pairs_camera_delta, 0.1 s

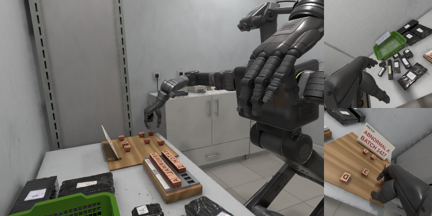R -48 95 1134, 5 98 21, -95 11 -29, 23, tips 15 20 125, 15 73 125, 7 43 74, -10 40 66, -21 39 60. L 189 -10 372, 5 98 21, 92 -13 36, 96, tips 15 12 123, 21 -106 124, 4 -106 125, -13 -107 122, -28 -104 102. Base. Camera 415, -5 -98 -21

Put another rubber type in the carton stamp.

R: position x=-12 y=+2 z=+50 rotation rx=+0.1 ry=+0.4 rz=+0.1 grip=-1 thumb thumb_x=+0 thumb_y=+0 thumb_z=+0 index index_x=+0 index_y=-1 index_z=+0 middle middle_x=+0 middle_y=+0 middle_z=-1 ring ring_x=+0 ring_y=+0 ring_z=+0 little little_x=+0 little_y=+0 little_z=+0 | L: position x=+0 y=+0 z=+0 rotation rx=+0.1 ry=+0.0 rz=+0.0 | base forward=+0 left=+0 turn_left=+0.0
